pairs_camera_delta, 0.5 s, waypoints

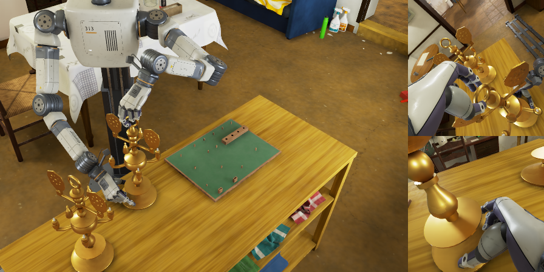R -300 240 1688, 72 38 58, 24 65 -72, 67, tips 15 -11 123, 15 99 125, 6 43 75, -10 40 66, -22 39 60. L -253 -57 1432, -5 75 66, 63 -49 60, 27, tips 15 -26 124, 24 -68 125, 6 -68 125, -10 -40 66, -21 -39 59. Base. Camera 2156, 4 -75 -66

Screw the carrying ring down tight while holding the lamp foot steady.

R: position x=-1 y=+3 z=+6 rotation rx=+0.2 ry=-0.4 rz=+0.2 grip=-15 thumb thumb_x=-5 thumb_y=+4 thumb_z=+0 index index_x=-1 index_y=-8 index_z=+2 middle middle_x=+0 middle_y=+1 middle_z=+0 little little_x=+0 little_y=+0 little_z=+0 | L: position x=+0 y=+2 z=+0 rotation rx=-0.5 ry=+15.2 rz=+13.3 grip=+1 thumb thumb_x=-1 thumb_y=+0 thumb_z=+0 index index_x=-1 index_y=+0 index_z=+0 middle middle_x=+0 middle_y=+0 middle_z=+0 ring ring_x=+0 ring_y=+0 ring_z=+0 little little_x=+0 little_y=+0 little_z=+0 | base forward=+0 left=+0 turn_left=+0.0
